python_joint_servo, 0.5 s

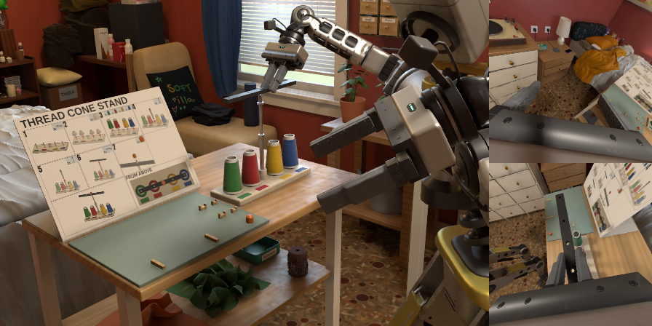R joints 124 104 -95 88 -62 96 -55, 338 -513 1076, 45 49 -74, 74 -67 0, 19. L joints -14 65 83 139 -85 96 31, 299 381 1184, 88 -9 -46, -3 -99 12, 110. Torso joints 377. Base. Camera 371 958 1407, 2 -94 -34, -100 -1 -4
right.servo_j([2.162, 1.815, -1.652, 1.529, -1.082, 1.676, -0.953])
right.gripper.move(0.019)
left.servo_j([-0.245, 1.133, 1.450, 2.434, -1.485, 1.671, 0.535])
left.gripper.move(0.110)
torso.move(0.377)
base.move(0.000, 0.000, 0.000)

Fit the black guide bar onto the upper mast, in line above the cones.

right.servo_j([2.150, 1.812, -1.635, 1.456, -1.089, 1.720, -1.013])
right.gripper.move(0.000)
